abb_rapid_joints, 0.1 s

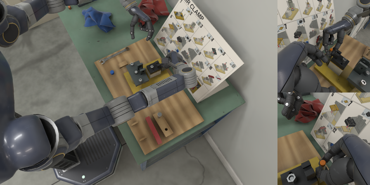R joints -11 53 20 30 34 -73 -41, 613 11 84, -34 43 -83, 76 65 3, 0, tips 16 36 124, 16 55 125, 6 45 64, -11 43 57, -22 42 52. L joints 38 62 -74 43 120 -75 -29, 565 149 159, -46 -62 -64, -80 60 0, 53, tips 15 -13 125, 24 -81 126, 7 -81 126, -10 -40 66, -21 -39 59. Torso joints 696. Base. Camera 267 -411 1049, 16 33 -93, 88 -48 -2
T_ROB_R: MoveAbsJ [-10.6,53.2,19.9,29.7,34.4,-73.3,-41.0], vmax, fine, tool0;
T_ROB_R: g_MoveTo 0.0;
T_ROB_R: Set_thumb [16.1,35.9,123.9];
T_ROB_R: Set_index [16.2,55.0,125.2];
T_ROB_R: Set_middle [6.0,44.8,64.1];
T_ROB_R: Set_ring [-10.5,42.6,56.8];
T_ROB_R: Set_little [-22.2,41.7,51.6];
T_ROB_L: MoveAbsJ [38.1,62.4,-73.9,43.1,120.4,-75.1,-29.4], vmax, fine, tool0;
T_ROB_L: g_MoveTo 52.8;
T_ROB_L: Set_thumb [15.2,-12.8,124.6];
T_ROB_L: Set_index [23.8,-80.6,125.6];
T_ROB_L: Set_middle [6.6,-80.7,125.9];
T_ROB_L: Set_ring [-9.7,-40.1,66.1];
T_ROB_L: Set_little [-21.4,-38.8,59.5];
Set_torso [696.3];
Set_base [0.0,0.0,0.0];

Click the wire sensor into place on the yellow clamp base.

T_ROB_R: MoveAbsJ [-10.0,53.8,20.0,26.6,34.4,-71.7,-42.6], vmax, fine, tool0;
T_ROB_R: Set_thumb [17.6,54.0,116.9];
T_ROB_R: Set_index [19.2,38.6,118.2];
T_ROB_R: Set_middle [6.0,44.8,63.4];
T_ROB_R: Set_ring [-10.6,42.6,56.1];
T_ROB_R: Set_little [-21.8,41.7,51.6];
T_ROB_L: MoveAbsJ [37.6,62.5,-73.7,42.4,120.6,-75.3,-29.7], vmax, fine, tool0;
T_ROB_L: g_MoveTo 53.3;
T_ROB_L: Set_thumb [15.3,-12.9,124.7];
T_ROB_L: Set_index [23.8,-80.8,125.6];
T_ROB_L: Set_middle [6.6,-80.8,125.9];
T_ROB_L: Set_ring [-9.8,-40.1,65.8];
T_ROB_L: Set_little [-21.2,-38.8,59.5];
Set_base [0.0,0.1,0.0];
